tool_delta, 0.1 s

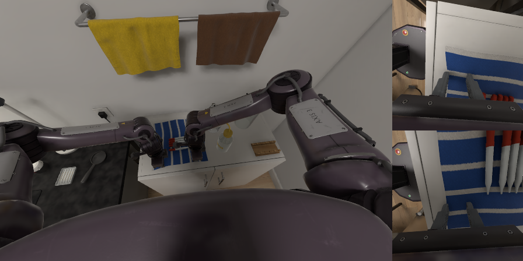R -3 666 263, 0 100 0, -16 0 99, 36. L -178 667 231, 0 100 0, -20 0 98, 36. Base. Camera 1041, 0 84 54, 100 0 0

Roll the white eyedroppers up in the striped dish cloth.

R499499503 L498499503500500500500 B500500500
